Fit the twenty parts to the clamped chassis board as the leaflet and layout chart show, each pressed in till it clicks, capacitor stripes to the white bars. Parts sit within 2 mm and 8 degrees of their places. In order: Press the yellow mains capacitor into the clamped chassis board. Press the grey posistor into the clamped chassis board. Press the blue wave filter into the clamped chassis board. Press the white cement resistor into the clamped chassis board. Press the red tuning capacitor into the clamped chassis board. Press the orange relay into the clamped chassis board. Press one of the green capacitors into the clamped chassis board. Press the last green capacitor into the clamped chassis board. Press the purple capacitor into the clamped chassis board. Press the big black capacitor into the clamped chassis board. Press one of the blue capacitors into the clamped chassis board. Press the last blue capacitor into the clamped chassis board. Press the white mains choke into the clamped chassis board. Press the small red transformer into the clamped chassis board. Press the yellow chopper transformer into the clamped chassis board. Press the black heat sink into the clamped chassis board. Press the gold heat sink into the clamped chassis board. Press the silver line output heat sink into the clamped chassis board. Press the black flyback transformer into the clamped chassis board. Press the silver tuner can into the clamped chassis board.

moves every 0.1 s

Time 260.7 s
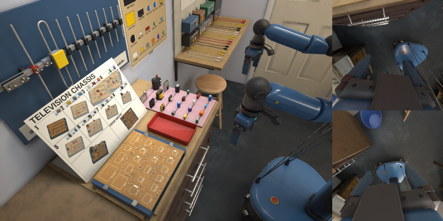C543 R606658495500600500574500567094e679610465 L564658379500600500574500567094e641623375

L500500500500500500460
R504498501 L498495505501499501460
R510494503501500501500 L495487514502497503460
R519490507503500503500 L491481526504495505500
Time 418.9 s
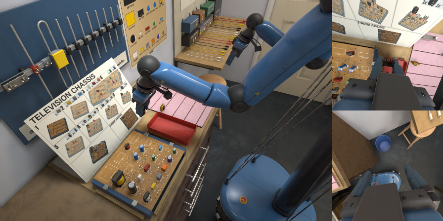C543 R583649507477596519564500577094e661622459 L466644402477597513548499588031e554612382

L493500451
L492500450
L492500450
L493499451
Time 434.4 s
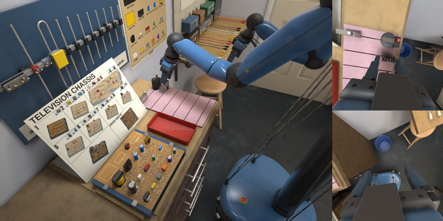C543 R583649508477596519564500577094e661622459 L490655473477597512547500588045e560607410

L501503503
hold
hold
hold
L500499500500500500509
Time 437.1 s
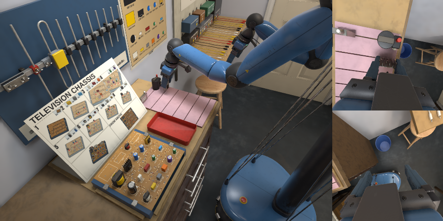C543 R583649507477596519564500577094e661622459 L490661474477597512547500588043e560607410

L497474490
L494470481
L490471471
L487476463
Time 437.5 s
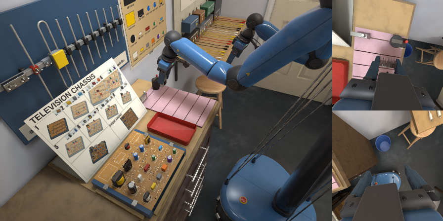C543 R584649508477596519564500577094e661622459 L486648464477596513547500588043e559609407

L484482456
L482490451
L482496450
L482499451
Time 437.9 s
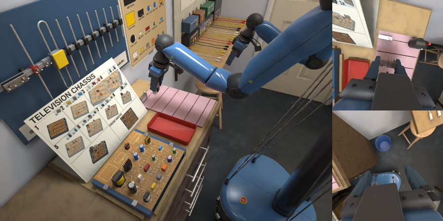C543 R583649507477596519564500577094e661623459 L479645446477597513547499588043e557611398

L483500451
L483500451
L482499451
L482499450
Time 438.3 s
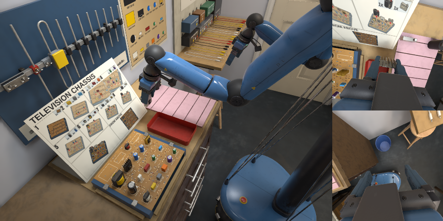C543 R584649507477596519564500577094e661622459 L469645422477597513548499588043e555612390

L482499451
L482500451
L483500451
L483499451
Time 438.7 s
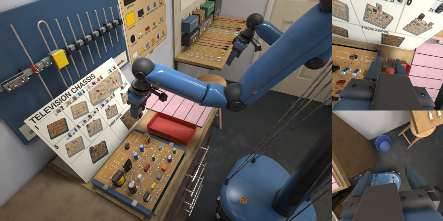C543 R583649507477596519564500577094e661622459 L461645400478597513547499588043e551610382

L482499451
L482499451
L483500450
L483499452
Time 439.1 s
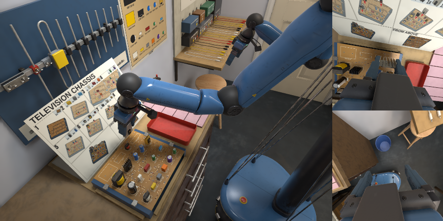C543 R583649507477596519564500577094e661622459 L452645379478597513547499588043e544607374

L484499457
L487502463
L491506471
L493511481
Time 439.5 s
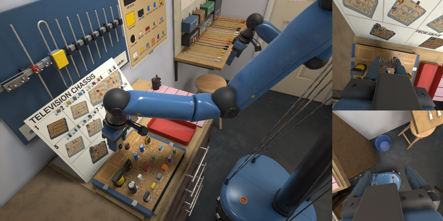C543 R583649507477596519564500577094e661622459 L447647364478597513547499588043e538602367

L496516489
L498516494
L500512498
L500507500
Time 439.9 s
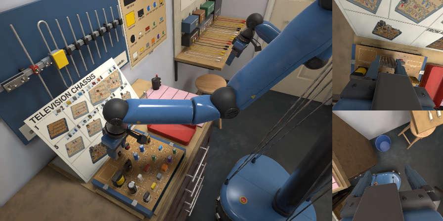C543 R583649507477596519564500577094e661622459 L445653362477597512547500588043e538601366

hold
hold
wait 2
L501501500
L501502500
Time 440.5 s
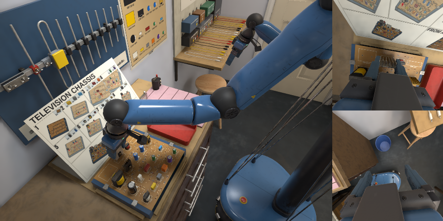C543 R583649507477596519564500577094e661622459 L446654362477597512547500588043e538602366

L501503500
L501504500
L501505500
L500507500
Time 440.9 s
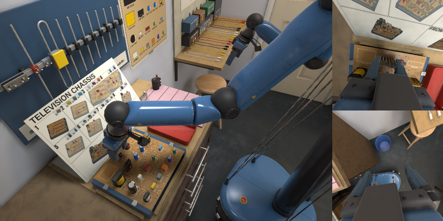C543 R583649507477596519564500577094e661622459 L446655362477597512547500588043e538602366

L500510500
L501513500
L501514500
L501513500
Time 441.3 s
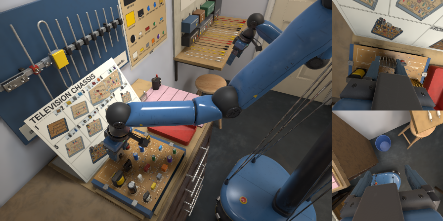C543 R584649508477595519564500577094e661622459 L446656362476596512547501588043e538602366

L501506500
L501499500
L501497500
hold
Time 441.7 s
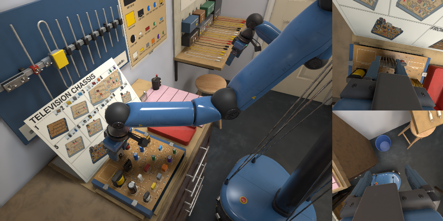C543 R583649507477596519564500577094e661623459 L446656362476596513547500588043e539602366

hold
L501497500500500499510
L501497500500500499508
hold
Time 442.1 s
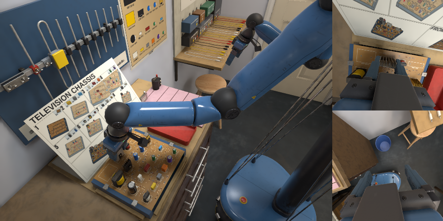C543 R583649507477596519564500577094e661623459 L446656362477596512547500588048e538602366

hold
L501499500
L500494500
L500488500
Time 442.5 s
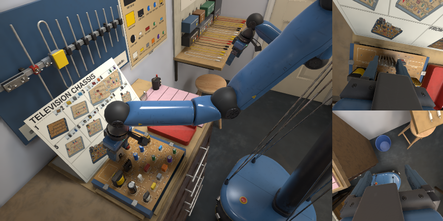C543 R584649507477596519564500577094e661622459 L446654362477597512547500588051e538602366

L500482500
L501478501
L503480506
L507486513
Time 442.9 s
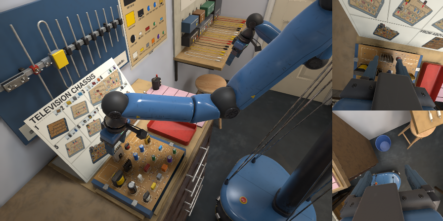C543 R583649507477596519564500577094e661622459 L446646363477597512547500588051e538602367

L512493524
L516498533
L519500541
L522500547
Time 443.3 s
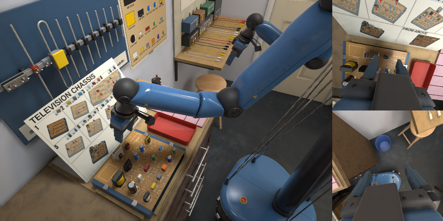C543 R583649507477596519564500577094e661623459 L453644376477597512547500588051e544607372

L523500550
L522500550
L521500550
L520500550
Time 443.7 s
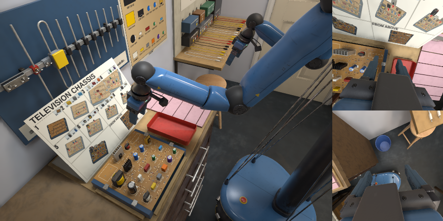C543 R584649507477596519564500577094e661622459 L464644398477597512547500588051e552612381

L519501551
L518500551
L517500552
L515499552
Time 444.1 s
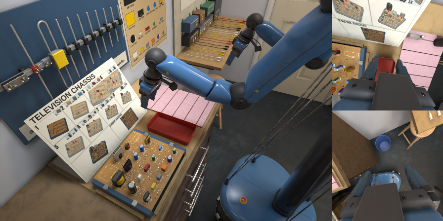C543 R583649507477596519564500577094e661622459 L472644420477597512547500588051e557613388

L514500553
L512500553
L510500553
L508500553
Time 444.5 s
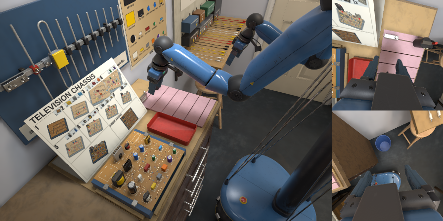C543 R583649507477596519564500577094e661622459 L478644444477597512547500588051e557611397

L504499554
L501500554
L497502550
L494506543
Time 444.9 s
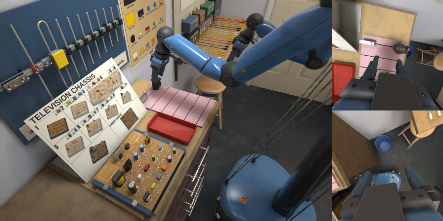C543 R584649507477596519564500577094e661622459 L480645467477597512547500588051e553604410

L492510534
L491512525
L493510515
L495506507
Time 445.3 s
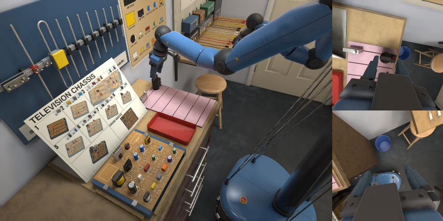C543 R583649508477596519564500577094e661622459 L477650479478597512547500588051e549597418

L498503502
hold
hold
hold
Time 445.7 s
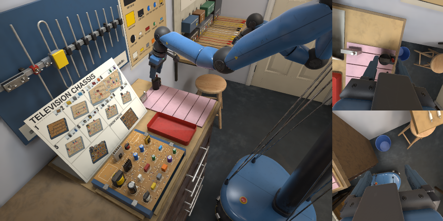C543 R584649507477596519564500577094e661622459 L476651479477597512547500588051e548596418

L500500500500500500514
hold
hold
hold
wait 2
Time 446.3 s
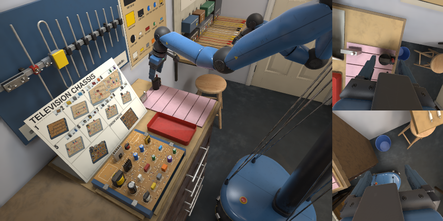C543 R583649507477596519564500577094e661622459 L476651480477597512547500588065e548596418

L500500500
L500503500
L500508500
L500514500
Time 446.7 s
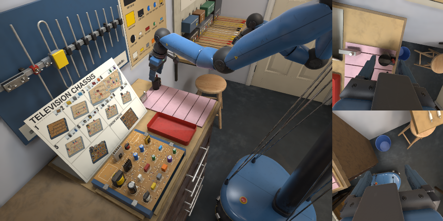C543 R583649507477596519564500577094e661622459 L476653480477597512547500588065e548596418

L500517500
L500518500
L500518500
L500514500
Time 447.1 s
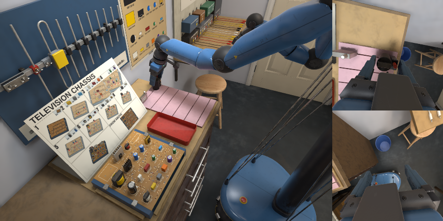C543 R583649507477596519564500577094e661622459 L476660480477597512547500588065e548595419

L501510499
L500505499
hold
L500499500
hold
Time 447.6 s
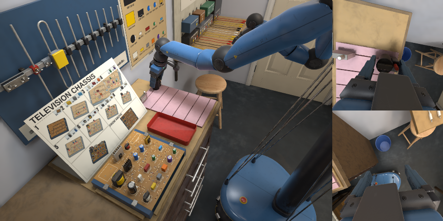C543 R583649507477596519564500577094e661622459 L476663480477597512547500588065e548595419

L501500500500500500460
L500500500500500500460
L500500500500500500460
L500499500500500500460
L501500500500500500490
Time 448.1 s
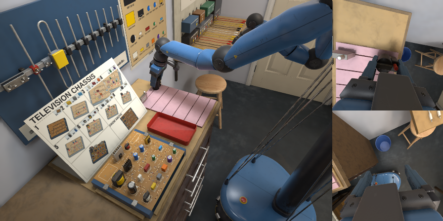C543 R583649507477596519564500577094e661622459 L476663480477597512547500588055e548595419

L500500500500500500490
L500500500500500500490
L500495500
L501490499
L503481494
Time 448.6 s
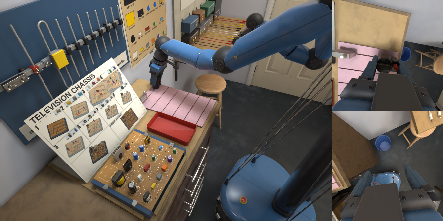C543 R583649508477596519564500577094e661623459 L476660479478597512547500588055e548596418

L505475488
L507473478
L508473469
L507474460
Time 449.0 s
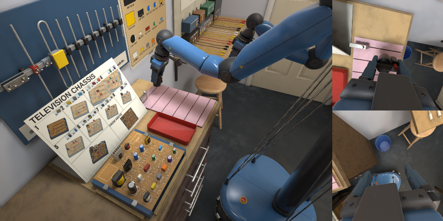C543 R583649508477596519564500577094e661623459 L479649468477597513547499588055e553603411

L504474455
L500476452
L497478451
L494482452
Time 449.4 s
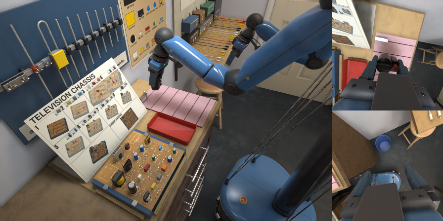C543 R583649507477596519564500577094e661622459 L478639448477597513547499588055e555609401

L492487452
L491493452
L489497453
L487499453
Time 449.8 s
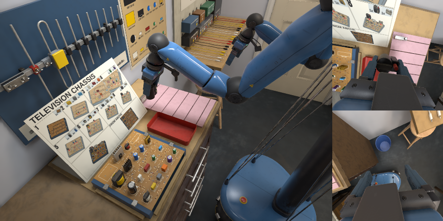C543 R583649507477596519564500577094e661622459 L473637427478597513547499588055e555611393

L487499453
L486499454
L485499455
L485499455
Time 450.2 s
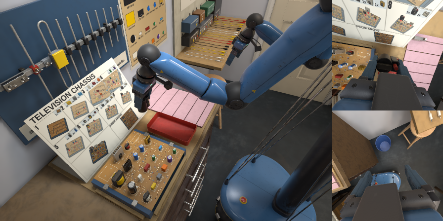C543 R583649507477596519564500577094e661622459 L466637407478597513547499588055e552611385

L484499455
L483499455
L482498456
L482499456
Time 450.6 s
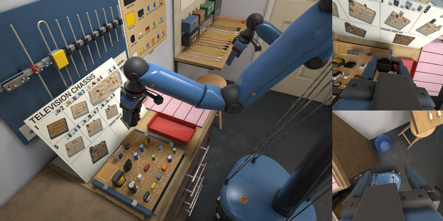C543 R583649507477596519564500577094e661622459 L459637390478597513547499588055e546608378

L482499456
L482499456
L481498456
L481498456
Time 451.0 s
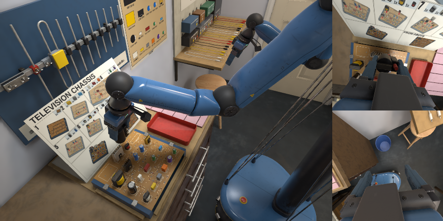C543 R583649507477596519564500577094e661622459 L449637368478597513547499588055e539603370

L481498457
L482498460
L483499464
L487504472
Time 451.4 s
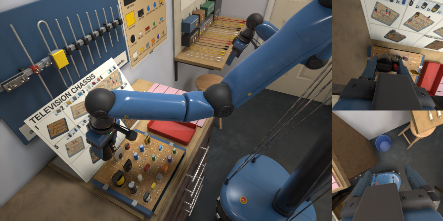C543 R583649507477596519564500577094e661622459 L440637352478597513547499588055e531595362

L490510480
L494517487
L497521493
L499524497
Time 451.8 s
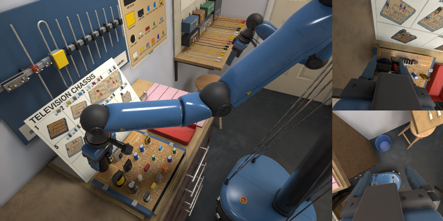C543 R583649507477596519564500577094e661622459 L437646347478597513547499588055e528591358

L500523500
L501517500
L501511500
hold
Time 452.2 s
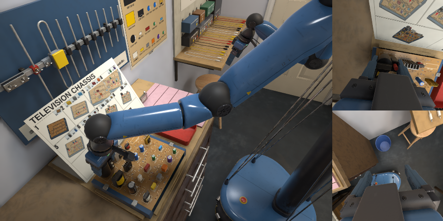C543 R583649507477596519564500577094e661622459 L437653347478597513547500588055e528591358

hold
hold
hold
L500500501
L500501501
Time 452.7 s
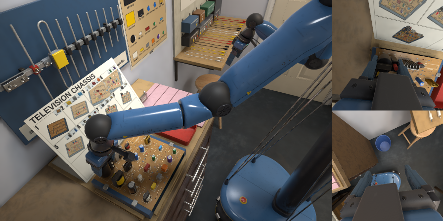C543 R583649507477596519564500577094e661622459 L437653347478597513547500588055e528591358

L501502500
L501503500
L501505500
L500506500
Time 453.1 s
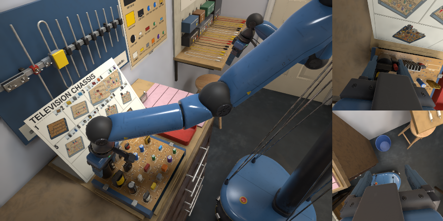C543 R583649507477596519564500577094e661622459 L438655347477597512547500588055e528591358

L500510500
L500515500
L500516500
L500514500
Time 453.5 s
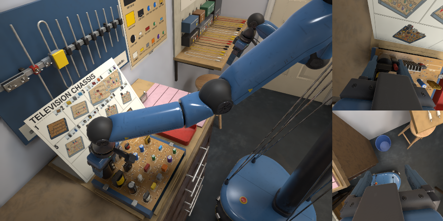C543 R584649508477595519564500577094e661622459 L437655347477596513547500588055e527589358

L501506500
L501499500
L501497500
hold
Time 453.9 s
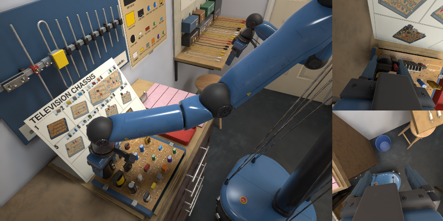C543 R583649507478596519564500577094e661623459 L437655347477596513547500588055e529592358

hold
L500497500500500500510
L500497500500500500507
hold
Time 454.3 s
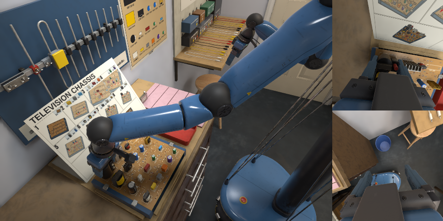C543 R583649507477596519564500577094e661623459 L437655347477596513547500588059e529591358

hold
L502499501500500499500
L501493501
L500485500
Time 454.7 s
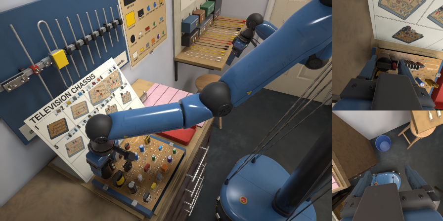C543 R584649507477596519564500577094e661622459 L437652347477597512547500588062e528591358

L500476499
L502471501
L504474506
L508482513
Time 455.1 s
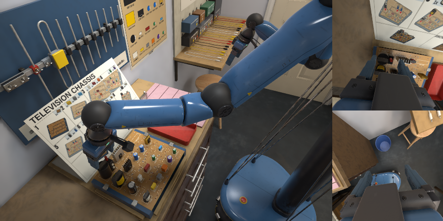C543 R583649507477596519564500577094e661622459 L439641349477597512547500588062e529592359

L512490522
L517497530
L521500538
L524500544
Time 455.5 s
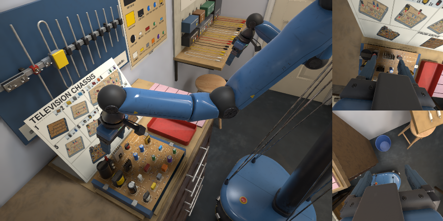C543 R583649507477596519564500577094e661623459 L447640363477597512547500588062e536600365

L525500547
L524500547
L523500547
L523501547
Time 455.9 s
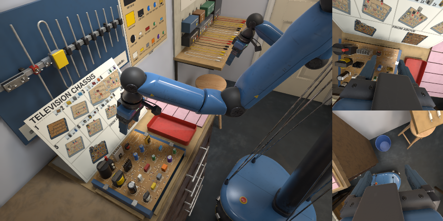C543 R584649507477596519564500577094e661622459 L458640383477597512547500588062e546608374

L522501548
L520500547
L519500548
L518500549
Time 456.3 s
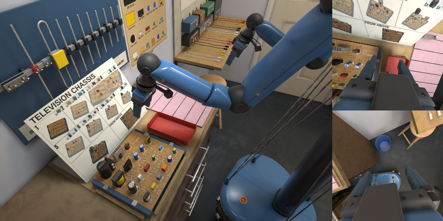C543 R583649507477596519564500577094e661622459 L467640401477597512547500588062e554612382

L516500550
L514500550
L511500551
L507499551
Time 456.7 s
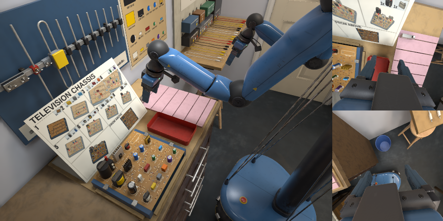C543 R584649507477596519564500577094e661622459 L474640426477597512547500588062e556612390

L500500551
L493501550
L484506544
L477512535
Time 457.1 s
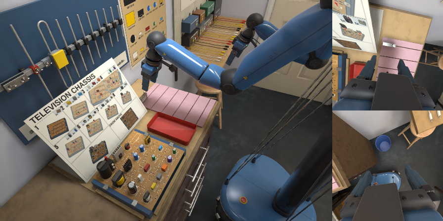C543 R584649507477596519564500577094e661622459 L471641445477597512547500588062e551607400

L476520522
L478526512
L484529505
L491527502
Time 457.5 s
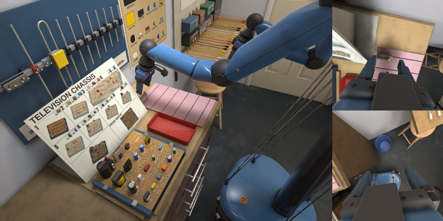C543 R583649507477596519564500577094e661622459 L462654452478597512547500588062e544601405

L496521500
L499513499
L500506499
hold
